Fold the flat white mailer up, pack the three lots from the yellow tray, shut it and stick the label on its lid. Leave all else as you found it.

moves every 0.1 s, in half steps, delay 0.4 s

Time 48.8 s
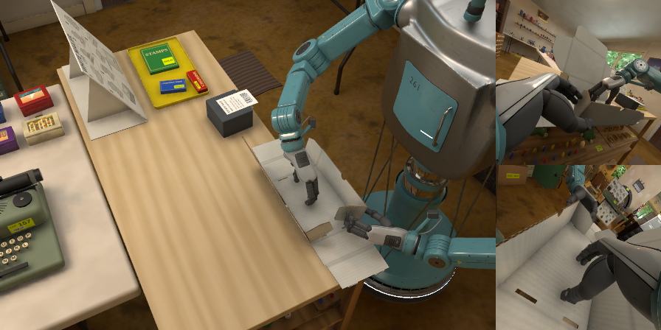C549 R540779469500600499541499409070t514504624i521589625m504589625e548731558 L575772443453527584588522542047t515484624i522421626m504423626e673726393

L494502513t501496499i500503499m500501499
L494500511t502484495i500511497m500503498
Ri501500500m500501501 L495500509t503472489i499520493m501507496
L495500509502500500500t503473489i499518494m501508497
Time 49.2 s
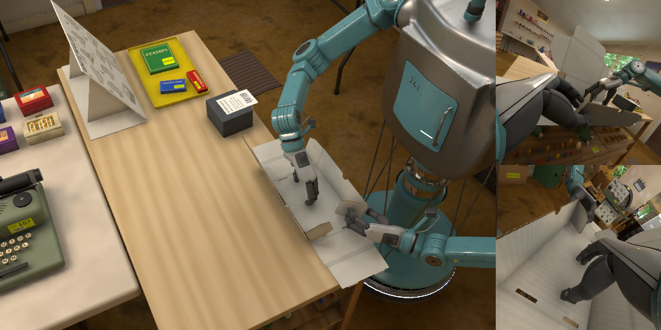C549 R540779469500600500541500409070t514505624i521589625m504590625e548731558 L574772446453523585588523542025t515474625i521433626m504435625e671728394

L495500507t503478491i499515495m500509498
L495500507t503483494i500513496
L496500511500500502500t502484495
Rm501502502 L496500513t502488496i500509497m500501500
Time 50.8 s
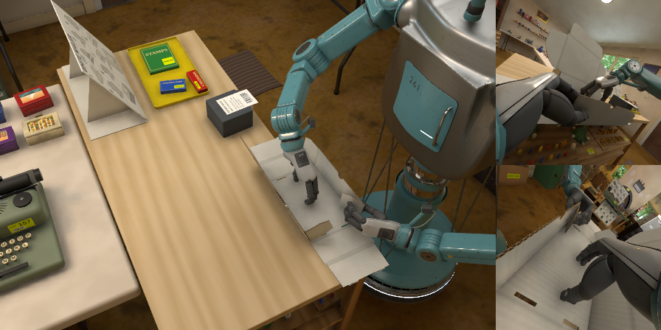C549 R540779469500600499541499409070t515504624i521589625m505588625e548731558 L572772450453520586588523542011t515467624i521441625m504442625e670731397

Rm499508500 L499498480498500498500t500501500i500498500m500497500
Rt503502501 L504498475493498497500t500501500i500498500m500497500
L513498468489496496500t500502500i500496500m500496501
Rm500506501 L521498463487496494500t500508500i500490500m500489501
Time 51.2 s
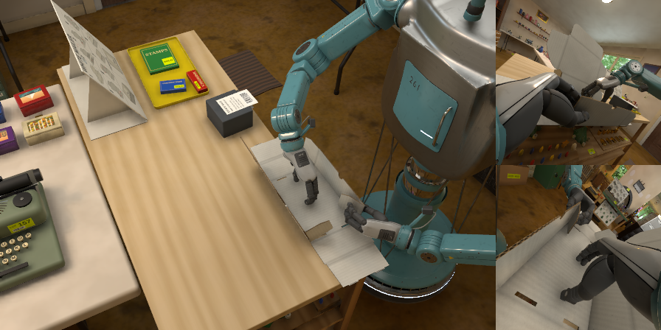C549 R540779469500600499541499409069t515504624i521589625m504588625e548731558 L573772449453521586588523542013t515469624i521440625m504442625e670730396

Rm500504501 L524498460487498494500t500515500i500485500m500485500
L527496462485498492500t500512500i500489500
Rm501503502 L528494459485496492500t500505500
Rt502501500 L522496471489496494500
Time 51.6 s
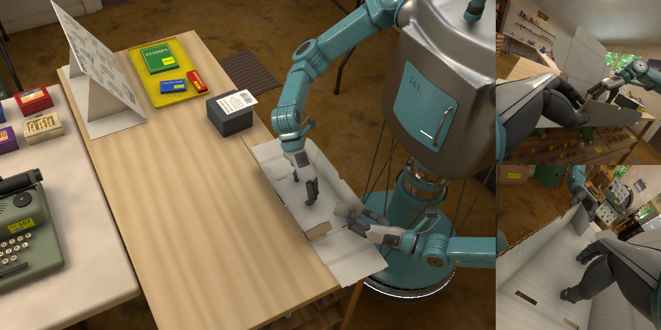C549 R540779469500600500541500409070t515505625i521589625m504592625e548731558 L574772443452527584588523542021t515473624i521436625m504437626e672727394

Lm500499500
Rm500502501
hold
Rt502501500 L500500500m500499500
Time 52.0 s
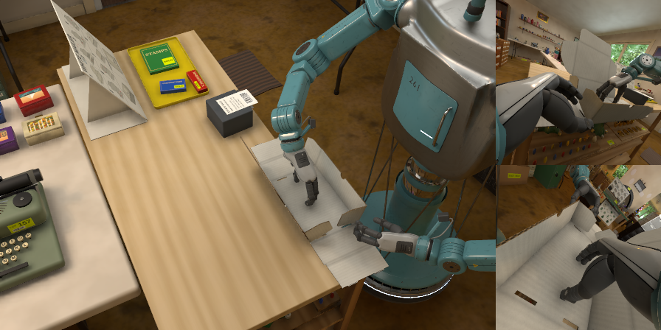C549 R540779469500600499541500409070t515505625i521589625m504591625e548731558 L580771434452538579588523542046t515485624i521423625m504423625e678720390

L521500481504492501500
Rm500501501 L552500452508478503500
L565510432510470503500
L559524423512468502500
L547540422512468502500
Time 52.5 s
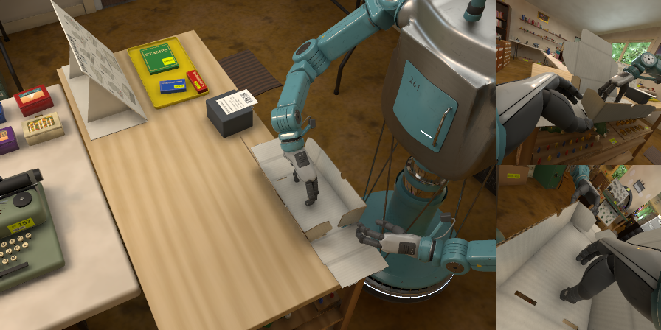C549 R540779469500600499541499409071t515504625i521589625m504591626e548731558 L581771433452539578588523542046t515484624i521423625m504423625e680718389

Rm501501500 L542552427510468503500
Rm501500500 L525568452508474503500
Rt501502499 L504580483506484501500
L482564515504492499500
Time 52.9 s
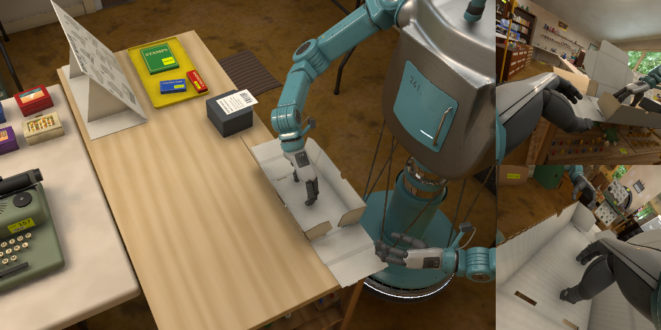C549 R540779469500600499541499409071t515504624i521589625m504591626e548731558 L592773420437533570578520560047t515484624i521423625m504422625e689714390

Rt501502500 L466530533
Rm500499501 L472508530
Ri501500500
L498500502500500500500
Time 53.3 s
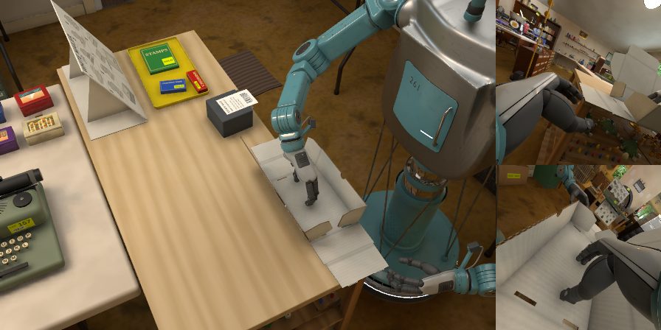C549 R540779469500600499541499409071t515504624i521589625m504591625e548731558 L597787409425528560565517574047t515484624i521423625m504422625e689722396

hold
Rm501499501
Rt501502501m501498501 L497482496500502500500
L495458493500508500500
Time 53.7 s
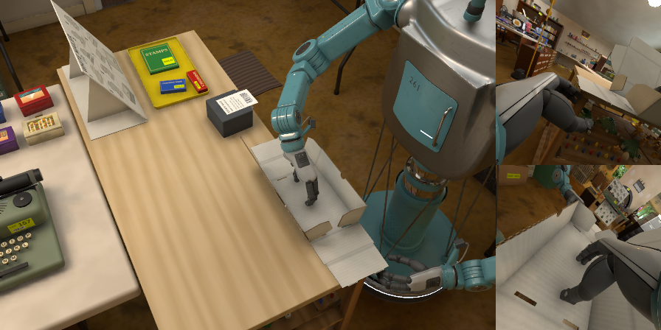C549 R540779469500600499541499409071t515504624i521589625m504591625e548731558 L592790414424528559564516575047t515484624i521423625m504422625e687728400

L490448489492516501500
Rm501498501 L486450488484524502500
Rt500502500 L482458486479528505500i500499500
L480464487477530507500
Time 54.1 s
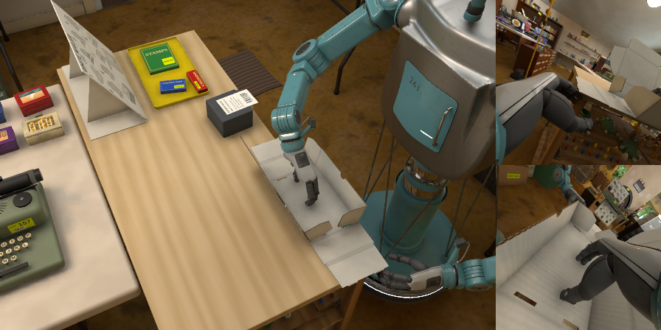C549 R540779469500600499541499409071t515504624i522589625m504590625e548731558 L592788414425527560565517574047t515484624i521423625m504422625e687727399

L478468487477530509500
Rm501498501 L478470487477528509500
L477470493477526511500
Rm501497501 L475470498476526514500i501499500
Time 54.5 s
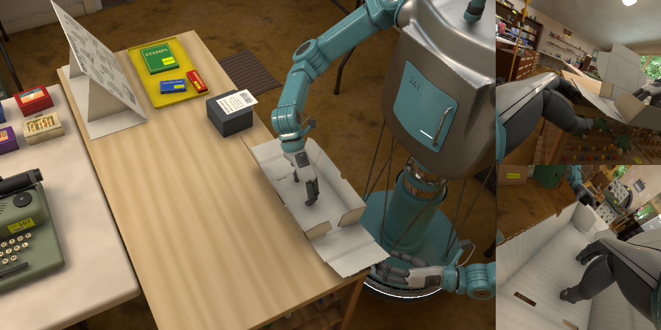C549 R540779469500600499541499409071t516504625i522589625m504590625e548731558 L590778412436534569576527559047t515484624i521423625m504422625e686718392

L474470500476526516500
L472470502478526515500
L473472506478524515500i500498500
Rt500503500 L471474508476524518500
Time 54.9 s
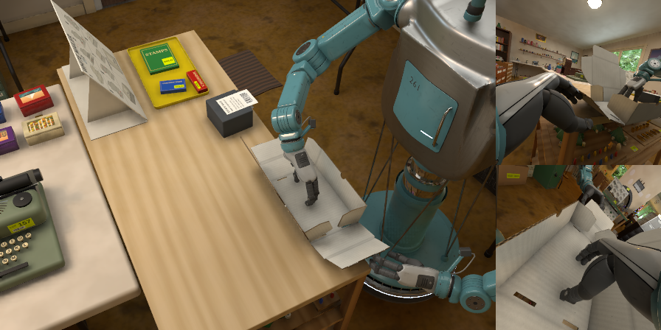C549 R540779469500600499541499409071t515504624i522589625m504590625e548731558 L585772410447541574583542536047t515484624i521423625m504422625e680714387

L469478511477522520500
L468478513477520522500
L468480515477520522500i500498500
Rt499503501 L470482515479522521500
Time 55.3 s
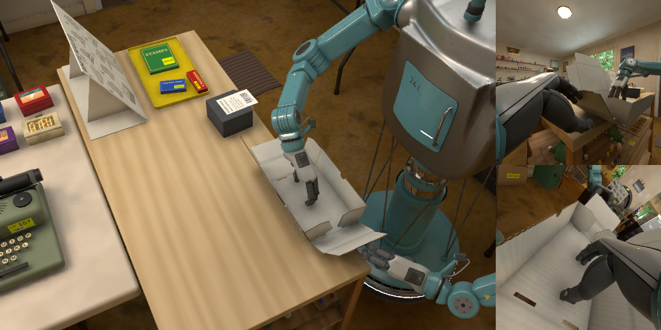C549 R540779469500600499541499409071t515504624i522589625m504590625e548731558 L580765411456548576582556512046t515484624i521423625m504422625e674713385

L470484516479522521500
L470488516479522521500
L470490518481524521500i500498501
Rt499503500 L471490522481526521500
